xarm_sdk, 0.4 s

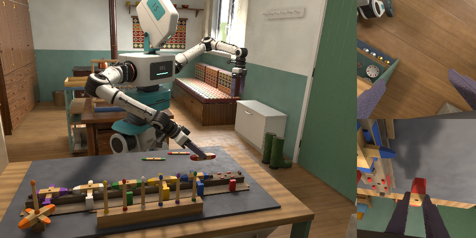R 578 -244 108, 46 59 -67, -78 62 1, 25. L 440 419 258, 0 0 -100, 0 100 0, 128. Base. Camera 1126 -1214 630, -55 78 -31, 81 58 3
right.set_servo_cartesian([578.4, -244.2, 108.0, 179.6, 48.3, -128.9])
right.set_gripper_position(168)
left.set_servo_cartesian([439.9, 418.8, 258.4, 179.9, 0.1, -179.9])
left.set_gripper_position(850)
base.move(0.0, 0.0, 0.0)

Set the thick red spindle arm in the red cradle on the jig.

right.set_servo_cartesian([658.7, -231.2, 108.9, 180.1, 48.2, -129.0])
right.set_gripper_position(2)
left.set_servo_cartesian([439.9, 418.7, 258.6, 180.0, 0.0, -179.9])
